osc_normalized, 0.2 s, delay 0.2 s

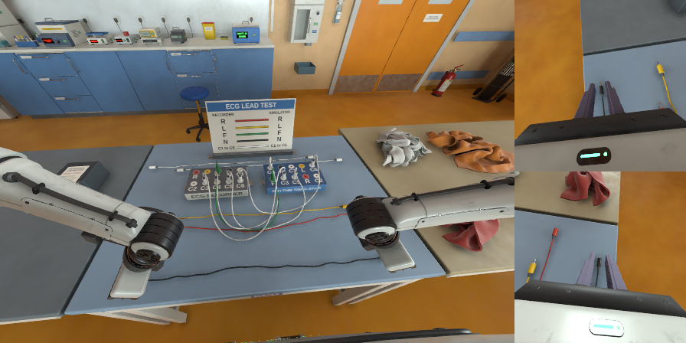R 291 -381 61, 1 -64 -77, -100 -1 0, 24. L 282 312 60, -1 64 -77, 100 1 0, 24. Base. Head -4 46. Camera 150 -6 536, 70 -5 -72, -7 -100 0

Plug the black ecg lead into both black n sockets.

[0.002, 0.001, -0.093, -0.002, 0.001, -0.012, 0.62, 0.003, 0.000, -0.085, 0.000, 0.000, 0.000, 0.62, 0.000, 0.000, 0.000, 0.000, 0.000]
